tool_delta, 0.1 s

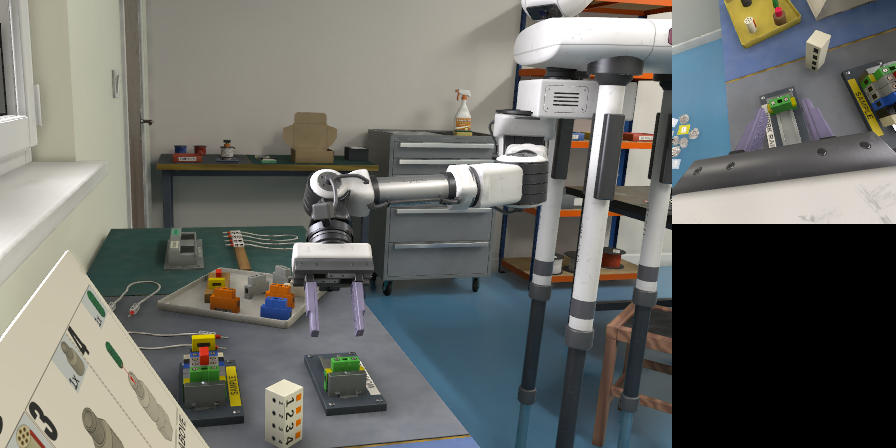R 12 309 782, 10 67 -73, -99 -1 -14, 49. Base. Camera 396, 1 21 98, 100 -3 0

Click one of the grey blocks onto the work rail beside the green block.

R488507478486500513500
